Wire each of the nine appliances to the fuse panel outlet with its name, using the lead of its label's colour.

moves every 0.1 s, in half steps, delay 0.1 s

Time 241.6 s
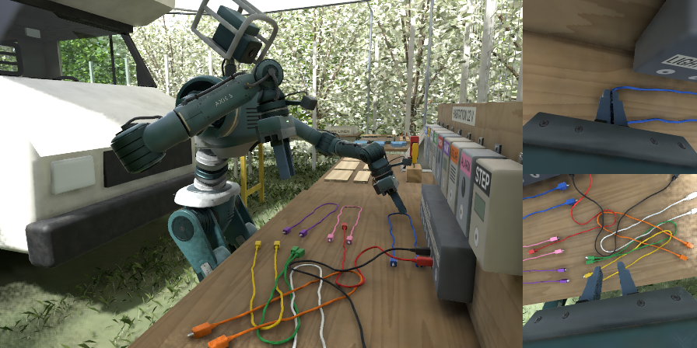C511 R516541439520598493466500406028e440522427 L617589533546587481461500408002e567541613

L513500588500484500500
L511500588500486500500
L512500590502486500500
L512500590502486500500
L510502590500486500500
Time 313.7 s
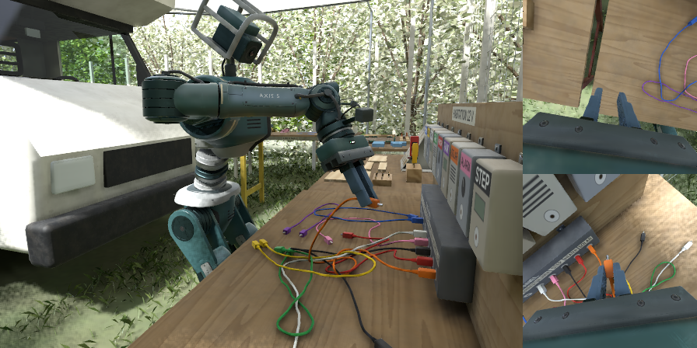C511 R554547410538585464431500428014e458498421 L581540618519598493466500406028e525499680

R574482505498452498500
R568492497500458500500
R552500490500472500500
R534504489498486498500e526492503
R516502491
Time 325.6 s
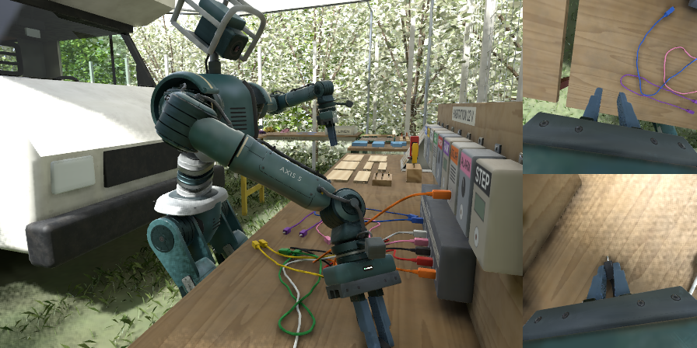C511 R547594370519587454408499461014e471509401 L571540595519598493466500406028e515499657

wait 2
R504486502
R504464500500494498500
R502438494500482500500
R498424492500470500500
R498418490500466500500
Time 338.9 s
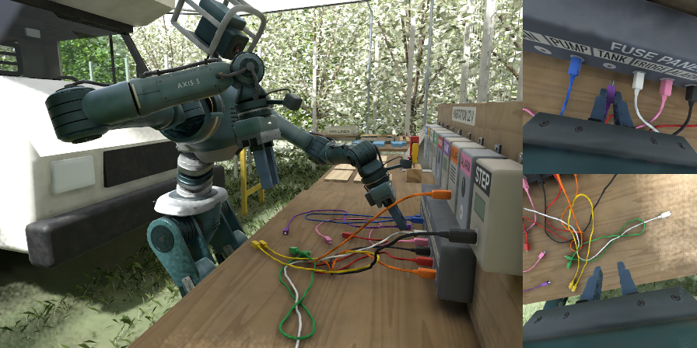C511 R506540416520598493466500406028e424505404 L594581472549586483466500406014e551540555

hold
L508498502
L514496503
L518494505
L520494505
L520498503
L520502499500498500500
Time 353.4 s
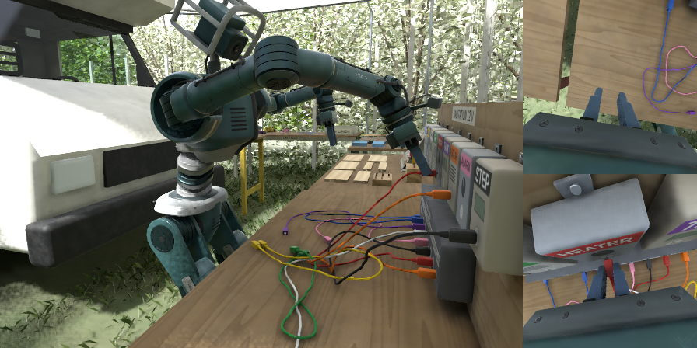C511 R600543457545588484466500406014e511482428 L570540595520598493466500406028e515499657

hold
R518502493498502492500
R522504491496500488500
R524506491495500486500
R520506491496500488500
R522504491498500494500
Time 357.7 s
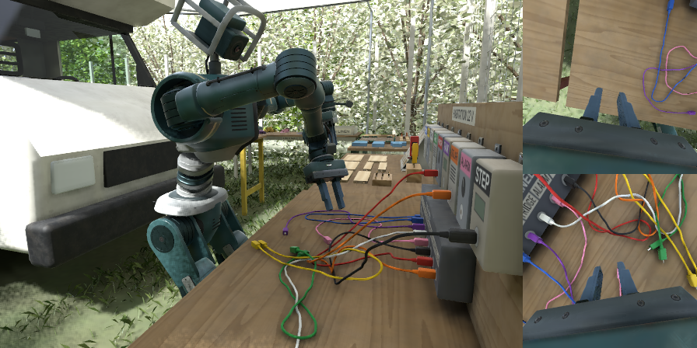C511 R549572480519587454407500463028e521487443 L571540595519598493466500406028e515499657

R490536504500516502500
R496518500
hold
R500500500
hold
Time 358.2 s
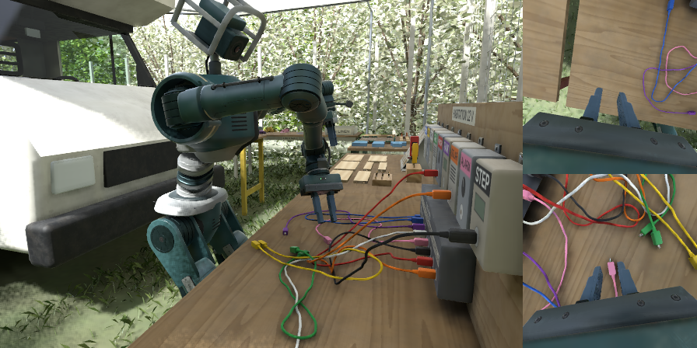C511 R546581481512587452403500475028e523493446 L571540595519598493466500406028e515499657

hold
R500536500500502500500
R500568498e508558508
R500570498e502570498 Le498496500
R498552498e496560490
R498526500e496534492
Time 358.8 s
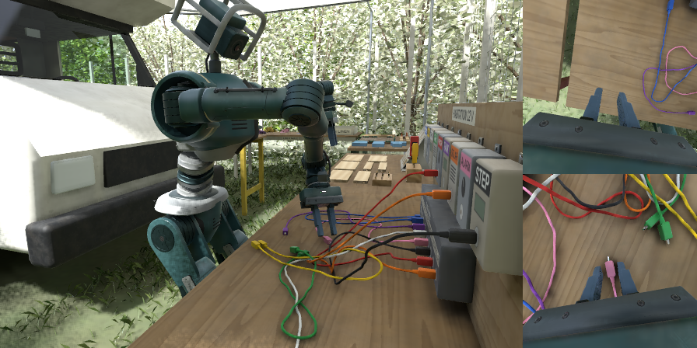C511 R546592481512587451403500476028e524503446 L571540595520598493466500406028e515498657

R500508500
R500508500500500500473
hold
hold
hold
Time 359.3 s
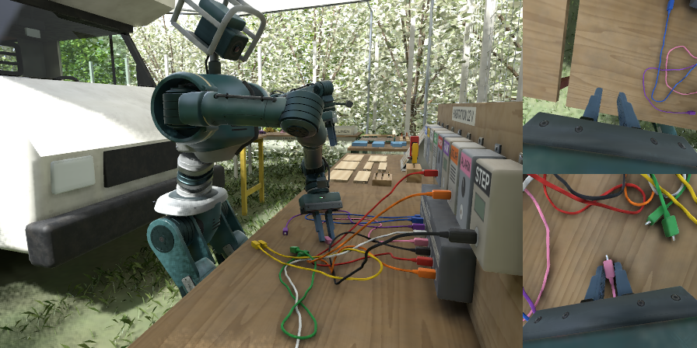C511 R546594481512586451403500476015e524507446 L571540595519598493466500406028e515499657

hold
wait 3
R500486498502498502500
R500460498502496502500
R504424494500488500500
R501404486500480500500e481428467
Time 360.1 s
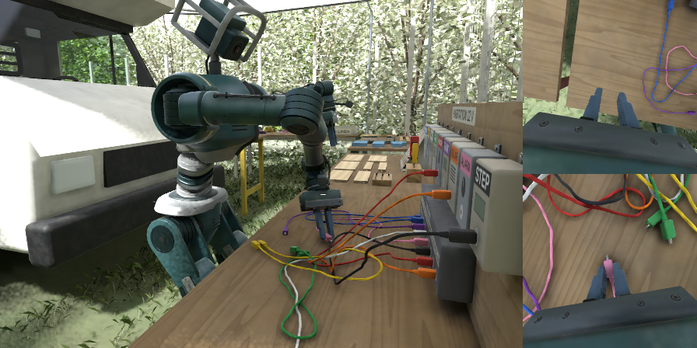C511 R546590481513587452403500474014e523505444 L571540595519598493466500406028e515499657

R503402470500476498500e468422453
R504408452500476500500e456430446
R505422434498476500500e441440432
R507436422498476500500e429452427
R507450412500476500500e417464425
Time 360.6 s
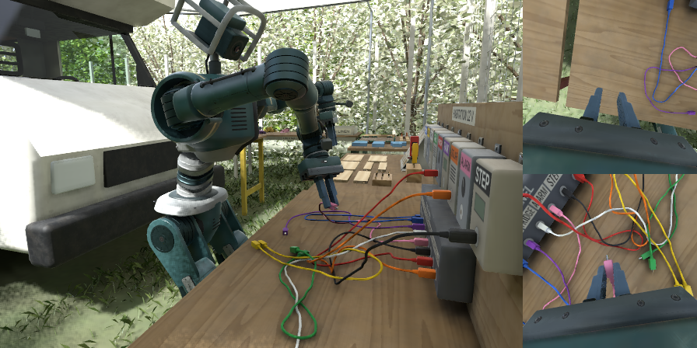C511 R547565470523587455411500454014e513486430 L571540595519598493466500406028e515499657

R506458406500476500500e407474426
R506462404500476498500e401486432
R506460402498476498500e398494438
R506460404498476500500e398502446
R506462404498476500500e398506456
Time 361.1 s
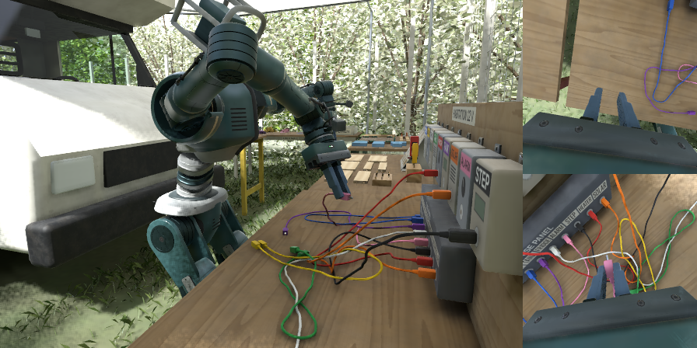C511 R549553445533586462424500436014e487480410 L571540595519598493466500406028e515499657

R508460402500476500500
R506460404500476500500
R506460404498476498500
R506460406498476498500
R508462406498476500500
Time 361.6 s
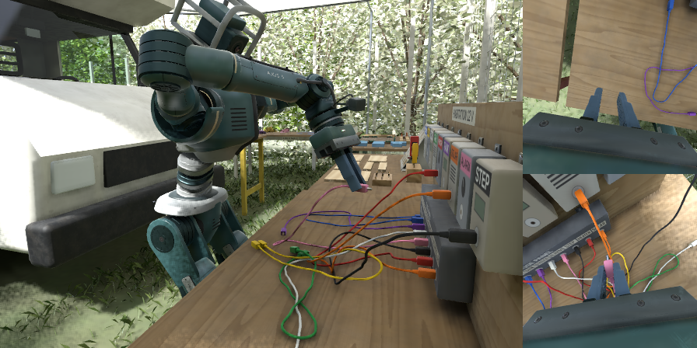C511 R550543419541586470440501420014e462484401 L571540595519598493466500406028e515499657

R512466403498476500500e462512495
R524480403498476500500e486504499
R536496407498476498500e508502500
R549518426498480498500e532502501
R554536444498484500500e550498504
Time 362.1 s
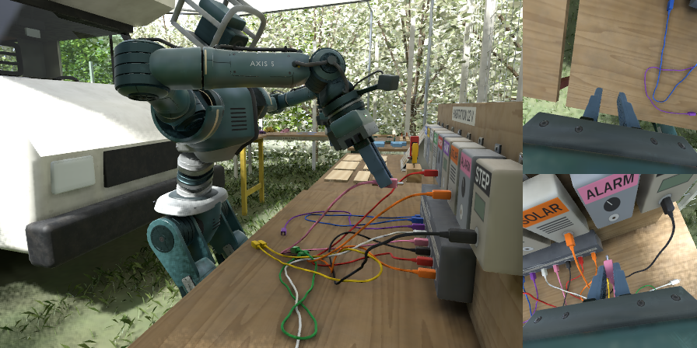C511 R556536393547586480459501409014e455487400 L571540595519598493466500406028e515499657

R545536468
R531526483
R516514493
hold
hold
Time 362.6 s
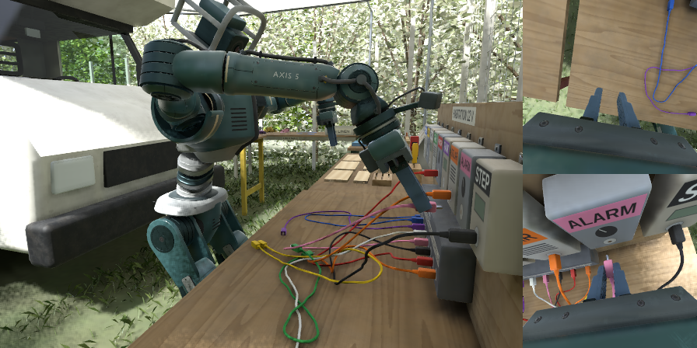C511 R566543384548586482466500406014e465488401 L571540595519598493466500406028e515499657

R500500502
hold
hold
R504498494
R508496488
R509496484
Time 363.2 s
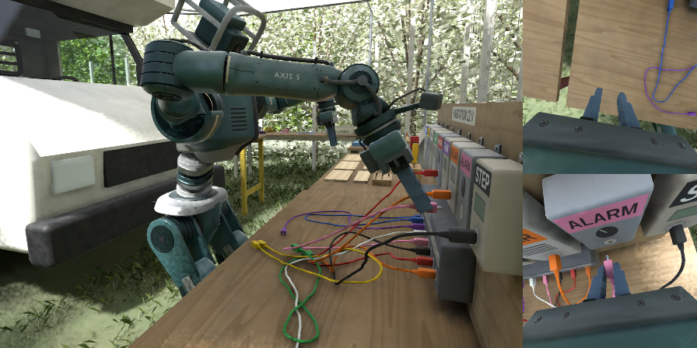C511 R566543383548586482466500406014e465488401 L571540595519598493466500406028e515499657

R511496484500498498500
R514498487
R516502489
R516504491
R514506493
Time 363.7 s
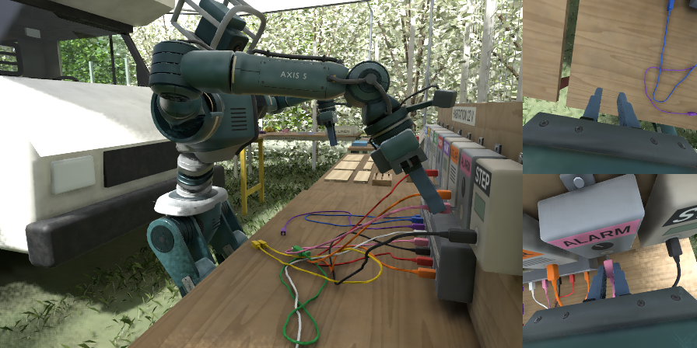C511 R570543380549586483467500406014e469488401 L571540595519598493466500406028e515499657

R514504495
R516502495
R516502493
hold
hold
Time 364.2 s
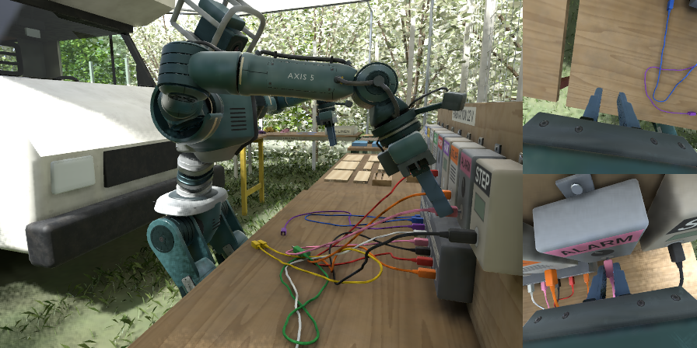C511 R571544379548586483467500406014e472488402 L570540595520598493466500406028e515499657

hold
R518502493496502492500
R522504491496502488500
R524504491495500486500
R524504491496500488500
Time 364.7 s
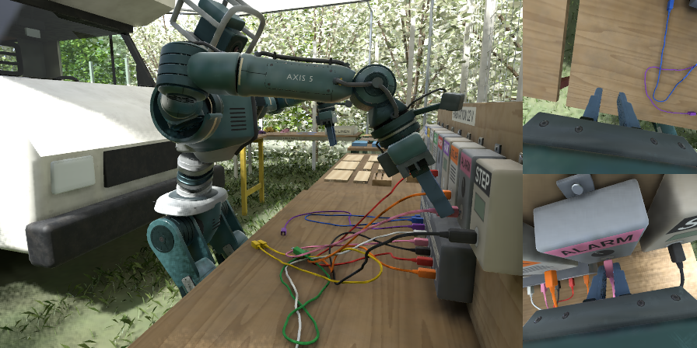C511 R572544379550585482466500406014e472489402 L570540595520598493466500406028e515499657

R520504491498500494500
R520502491500500500500
R520502491500500506500
R520502491502500508500 L504502498
R520502491
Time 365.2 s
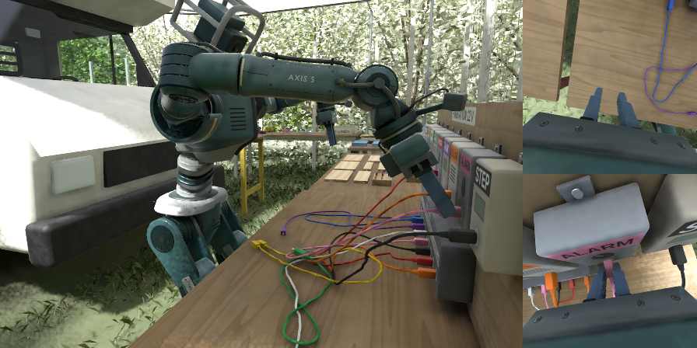C511 R573544379548586483466500406014e473489402 L570540595520598493466500406028e515499657

R520504491498500498500
hold
hold
R508502496
R498500500
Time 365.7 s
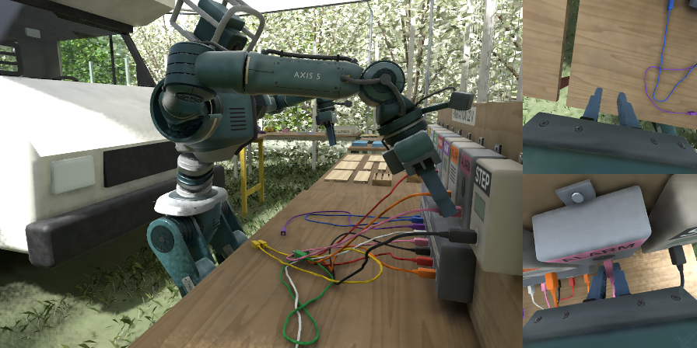C511 R573543379546587483466500406014e474488403 L570540595520598493466500406028e515499657

R496500502
hold
hold
hold
R498500500500498500514
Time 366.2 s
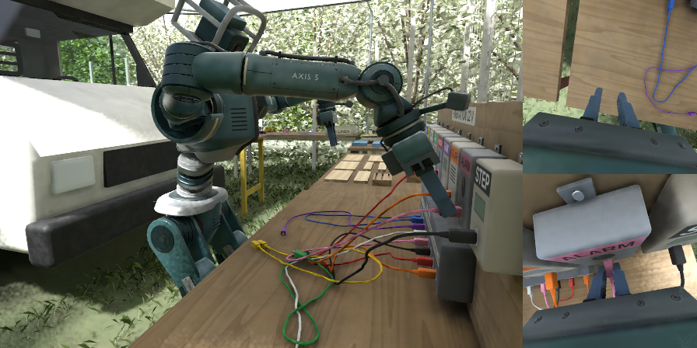C511 R573544379547587483466500406014e473488402 L571540595519598493466500406028e515499657

R500500500
hold
hold
hold
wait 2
R484482505e484484499
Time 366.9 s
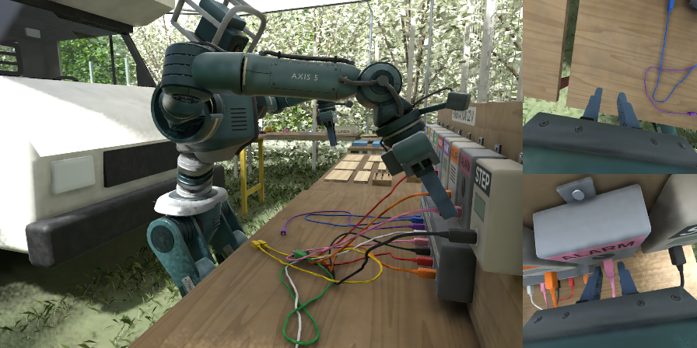C511 R572544379547587483467500406028e473489402 L571540595519598493466500406028e515499657

R470464511500498500500e466482495
R459448518500484500500
R455444522500468500500
R453444524500456500500
R451452528500450500500
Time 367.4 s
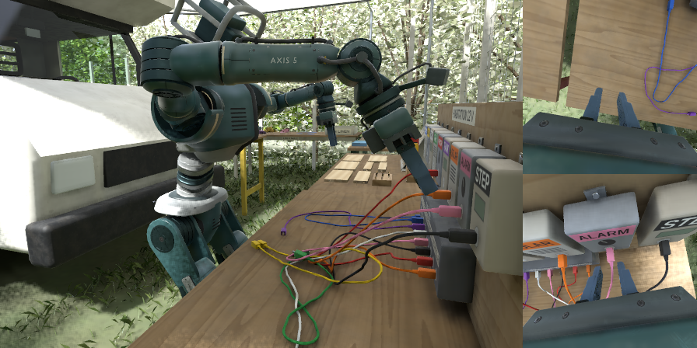C511 R564533382549586489478500402028e463486401 L571540595519598493466500406028e515499657

R447476538500448500500
R444500544500448500500
R444516546500450500500
R446524546500450502500
R446528546500448502500
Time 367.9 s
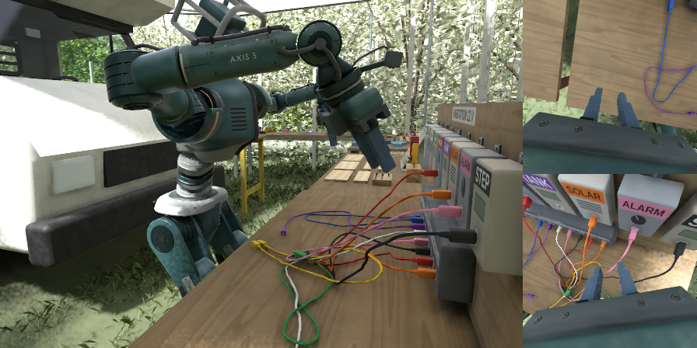C511 R550529392549586512525500403028e449492399 L571540595519598493466500406028e515499657

R446530546500448500500
R444530546500448500500
R444530546500448500500
R444532546500448500500
R444532544500448500500
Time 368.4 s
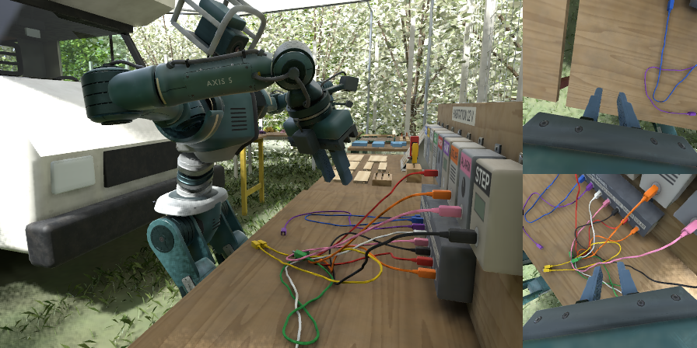C511 R534537405537587534568500427028e440498399 L571540595519598493466500406028e515499657

R444530544500448500500
R444530544500448500500
R444530542500450502500
R442532542500448502500
R442532542500448500500
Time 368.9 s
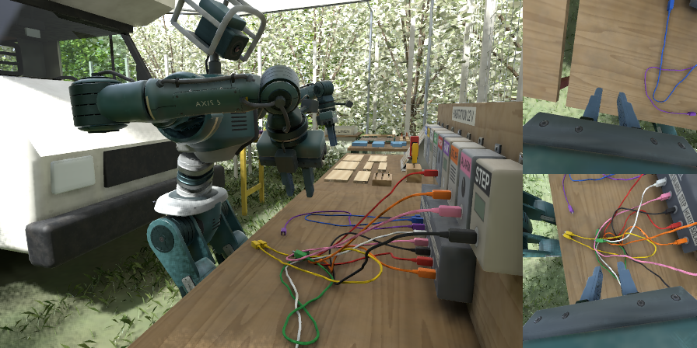C511 R519545417517587547595500467028e435501400 L571540595519598493466500406028e515499657

R442530542500450500500
R442530540500450500500
R443530538500448500500
R443530538500448500500
R443530538500450500500
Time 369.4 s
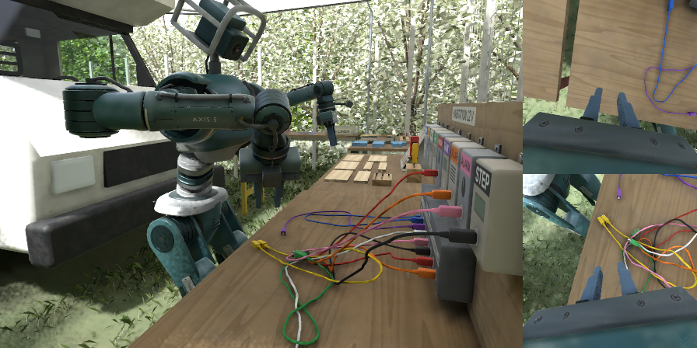C511 R503554428492587550599500516028e432503401 L571540595519598493466500406028e515499657

R443530536500452500500
R449526532500456500500
R463520525500466500500
R477514517500478502500
R488506508500488502500
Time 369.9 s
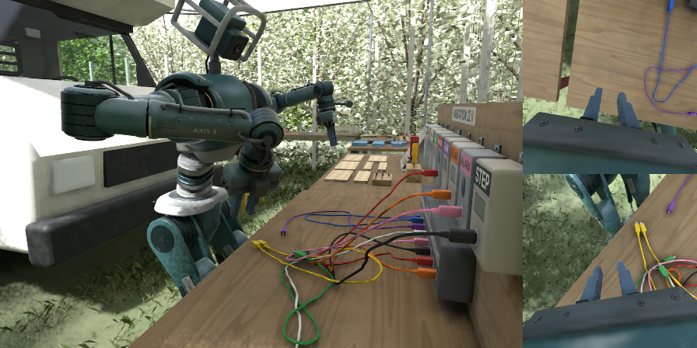C511 R489561437473587542584499555028e430504401 L571540595519598493466500406028e515499657

R496502502500496500500
hold
hold
hold
B500504500
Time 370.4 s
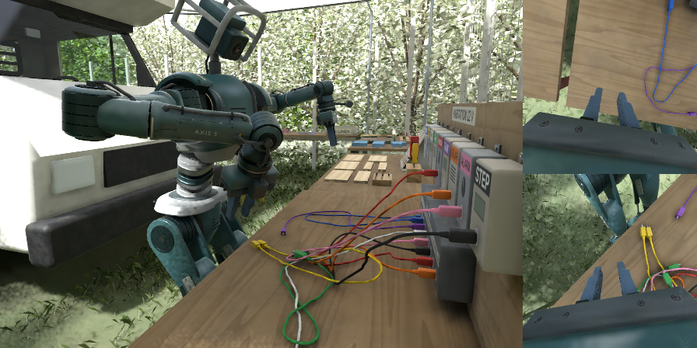C511 R487562438470586541581500559028e430504401 L571540595519598493466500406028e515499657

B499509500
B499516500
B499521500
B499526500
B498530500
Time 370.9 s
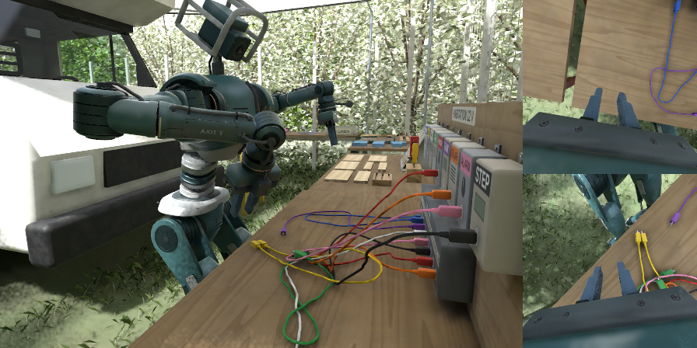C511 R490562445471586541581500559028e432504407 L573540602519598493466500406028e517499663

B498533500
B498535500
B498535500
B498534500
B498531500
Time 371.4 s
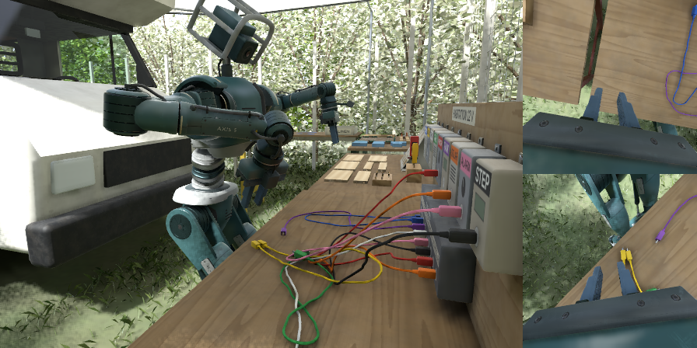C511 R495562463470586541581500559028e437504425 L578540620519598493466500406028e522499681

B498528500
B498524500
B499519500
B499513500
B500507500
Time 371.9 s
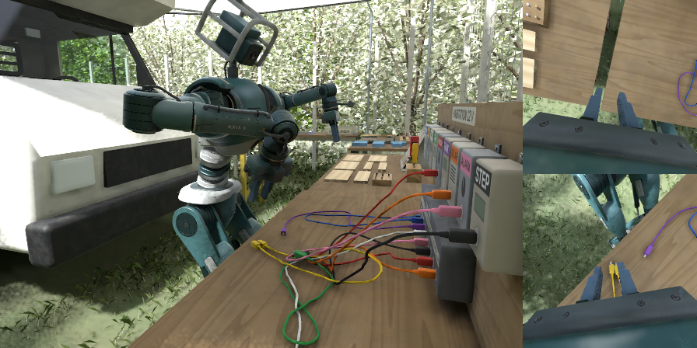C511 R498562476470586541581500559028e441504439 L581540633519598493466500406028e525499695

hold
hold
hold
hold
hold
R504520498
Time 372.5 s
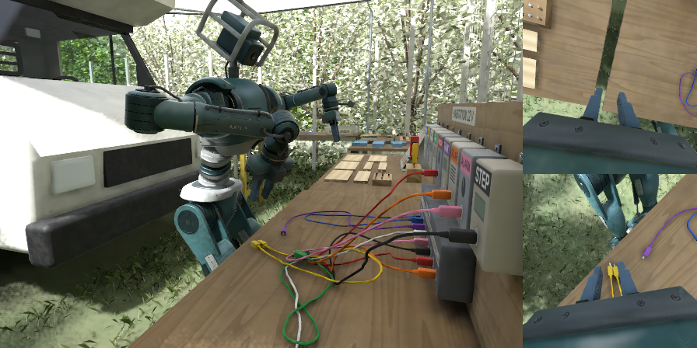C511 R498562477470586541581500559028e441504440 L581540634519598493466500406028e526499696

R510542496
R514564495
R514576495
R508564496
R502540498
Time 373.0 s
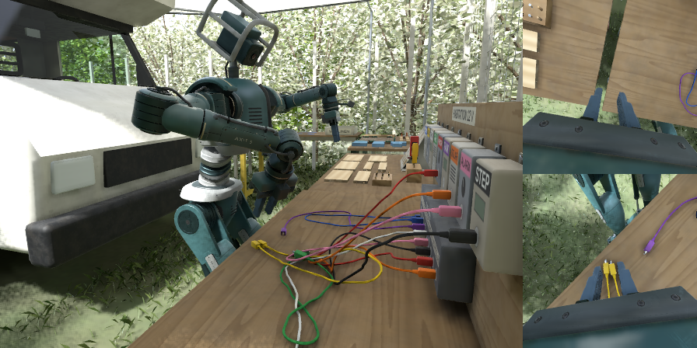C511 R501575476470586541581500559028e447504439 L582540634519598493466500406028e526499696

R500520500
hold
hold
hold
hold
R516518487
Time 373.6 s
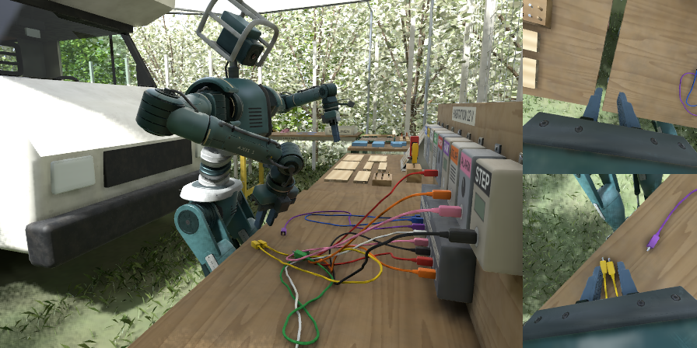C511 R501580476470586541581500559028e449504438 L582540634519598493466500406028e526499696

R529538479
R527550481500498500500
R520552487
R510542494
R502526496500500500504
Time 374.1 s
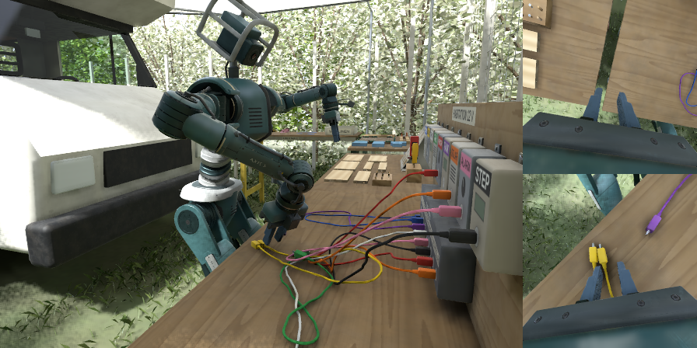C511 R507591472470586541580500560028e458506437 L582540634519598493466500406028e526499696

R494512496
R490504496498500498504
R484500497
R482500499500500500500
R484500507
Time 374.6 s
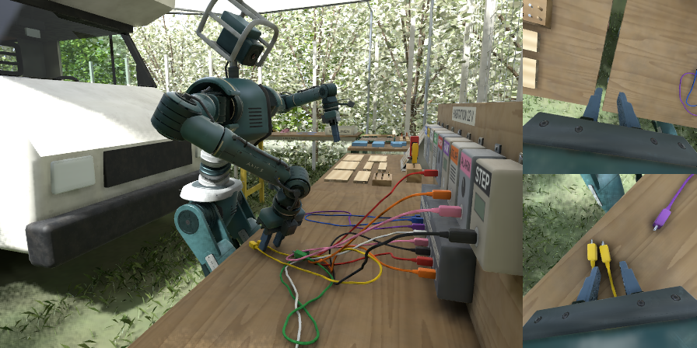C511 R504594471470587540580500560036e458507437 L581540634519598493466500406028e526499696

R486500513500500500493
R491500516
R493500516
R495500514
R496500512
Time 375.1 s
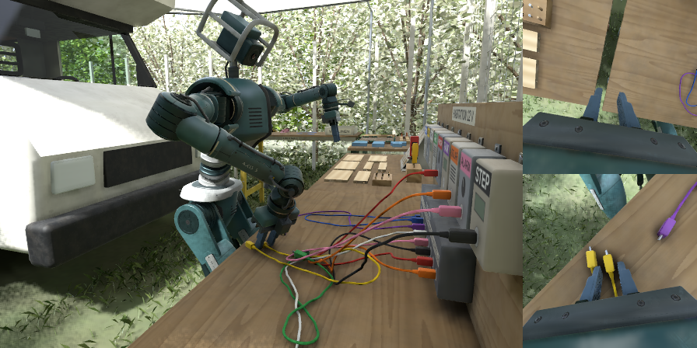C511 R501594475470587540580500560029e455507438 L582540634519598493466500406028e526499696

hold
R500500502
hold
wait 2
R500502500
R502506500500500500471
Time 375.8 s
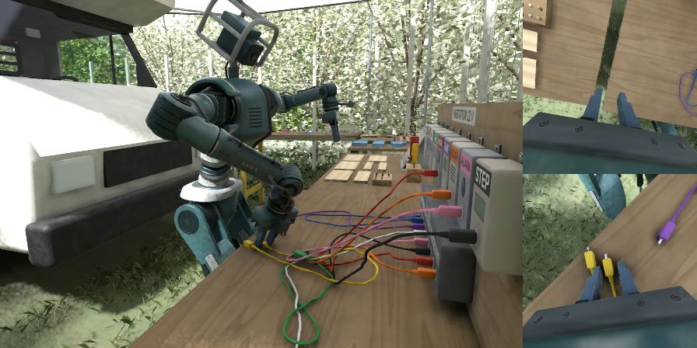C511 R501594476470587540580500560029e455507438 L582540634519598493466500406028e526499696

hold
hold
hold
hold
R500502500
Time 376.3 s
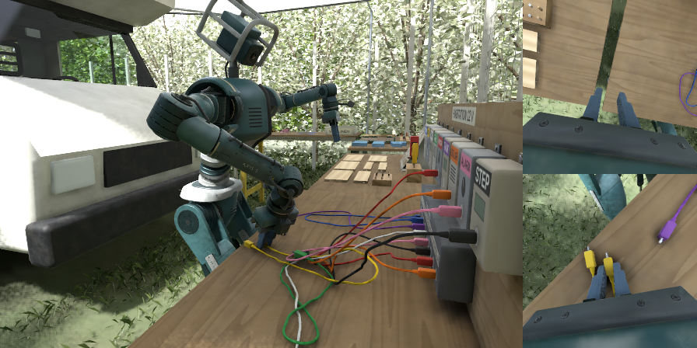C511 R501594476470587540580500560014e455507438 L582540634519598493466500406028e526499696

hold
hold
R506480504
R519460513e508488498
R547462534
R574476551
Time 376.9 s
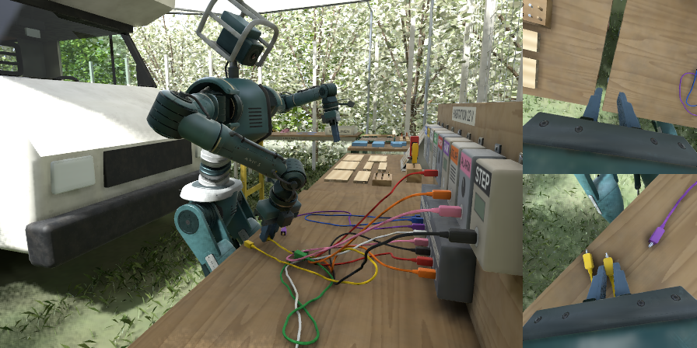C511 R504589478471587540580500560014e456506438 L581540634519598493466500406028e526499696

R590488555502502502500
R594494548502506500500
R583494537500524500500
R573494529500544500500e532496505
R569494523500554500500e518496503
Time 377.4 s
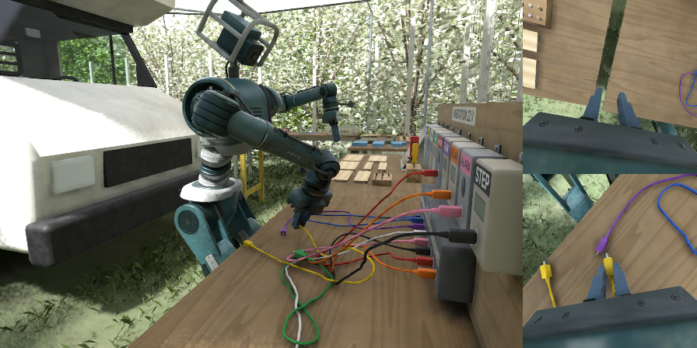C511 R527586491475586543587501549014e478506439 L582540634519598493466500406028e526499696

R567494519500554500500e516498503
R567494517500552500500e516496503
R567492519500552498500
R567490519500552498500
R565488521502552500500
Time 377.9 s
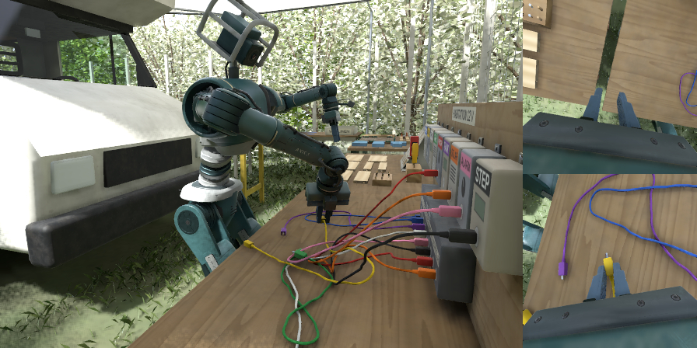C511 R546584496499587550600500501014e484505440 L582540634519598493466500406028e526499696

R563486522502554500500
R563484524500554500500
R561482526500554500500e535476513
R559482528500552500500e543470516
R557480528502552500500e543466518
